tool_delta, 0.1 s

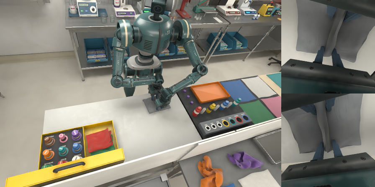R 235 946 724, 3 100 -7, -92 0 -39, 26. L 268 947 631, -2 100 7, 93 -1 37, 25. Base. Camera 961, 10 77 63, 99 -13 0

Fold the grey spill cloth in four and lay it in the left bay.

R500501505500500500499 L500502505499501500499 B500500500
